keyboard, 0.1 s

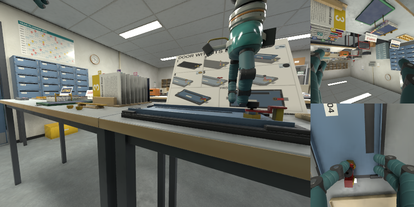R 190 9 247, 0 100 1, 49 -1 87, 42, tips 0 -32 146, 12 28 146, -12 28 146. L -403 -272 338, -9 50 86, -100 -8 -6, 126, tips 0 75 145, 12 -74 147, -12 -74 147. Base. Camera 62, 0 9 100, 100 0 0

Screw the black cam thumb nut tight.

R> d3 w1 x5 thumb 0 1 0
